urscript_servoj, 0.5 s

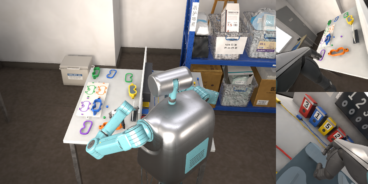R joints 17 56 -22 66 97 -53 -69, 432 -463 26, 0 -1 -100, 72 69 0, 20, tips 17 22 107, 17 70 108, 6 44 68. L joints 49 25 -58 131 21 -112 68, 401 85 233, 0 0 -100, -100 0 0, 96, tips 15 12 123, 21 -106 124, 4 -106 125. Torso joints 388. Base. Camera -681 885 1483, 60 -53 -60, -66 -75 1
servoj([0.3035, 0.9730, -0.3914, 1.1586, 1.6869, -0.9290, -1.2050]) # right
rq_move(203) # right
set_thumb([0.017, 0.022, 0.107]) # right
set_index([0.017, 0.070, 0.108]) # right
set_middle([0.006, 0.044, 0.068]) # right
servoj([0.8571, 0.4318, -1.0194, 2.2864, 0.3721, -1.9599, 1.1883]) # left
rq_move(0) # left
set_thumb([0.015, 0.012, 0.123]) # left
set_index([0.021, -0.106, 0.124]) # left
set_middle([0.004, -0.106, 0.125]) # left
set_torso([0.388])
set_base([0.000, 0.000, 0.0000])

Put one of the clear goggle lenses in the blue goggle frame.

servoj([0.0179, 1.1973, -0.3873, 1.7707, 1.6096, -0.7632, -0.8862]) # right
rq_move(242) # right
set_thumb([0.017, 0.027, 0.105]) # right
set_index([0.018, 0.063, 0.105]) # right
set_middle([0.006, 0.045, 0.065]) # right
servoj([0.8589, 0.4308, -1.0181, 2.2874, 0.3735, -1.9626, 1.1882]) # left
set_torso([0.387])
